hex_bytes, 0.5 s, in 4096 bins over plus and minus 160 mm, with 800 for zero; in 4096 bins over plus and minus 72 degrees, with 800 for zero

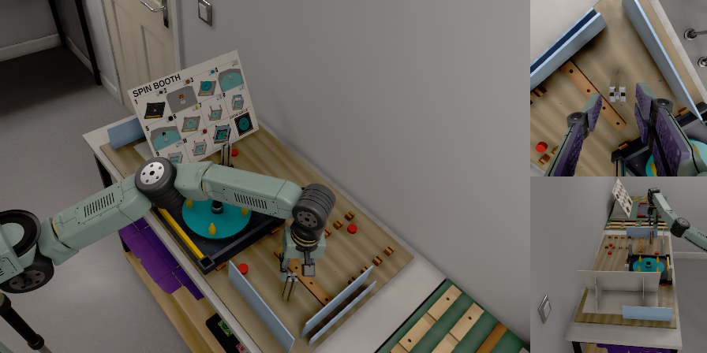R 152 846 475, 0 100 0, -100 0 -6, 41. Base. Camera 1023, 7 74 67, 100 -9 0

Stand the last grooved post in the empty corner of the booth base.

7D07F28BE800800807A90800800800
